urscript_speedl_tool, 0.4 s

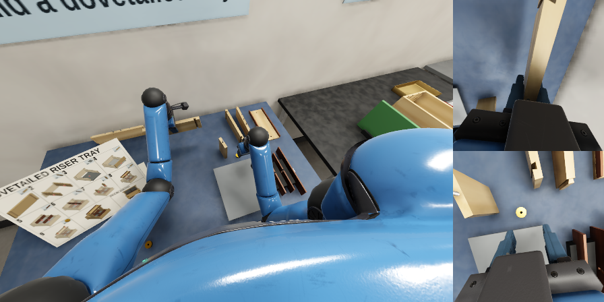R 92 639 396, -8 95 30, 95 -1 30, 50. L -252 559 487, -2 97 25, -26 -25 93, 19. Base. Camera 737, 0 84 54, 100 0 0

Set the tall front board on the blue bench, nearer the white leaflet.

speedl(in_tool([-0.010, 0.000, 0.030, 0.00, 0.00, 0.00]), a=5) # right
rq_move(118) # right
speedl(in_tool([0.001, -0.007, 0.029, 0.00, 0.00, 0.00]), a=5) # left
rq_move(255) # left
set_base([0.000, 0.000, 0.000])
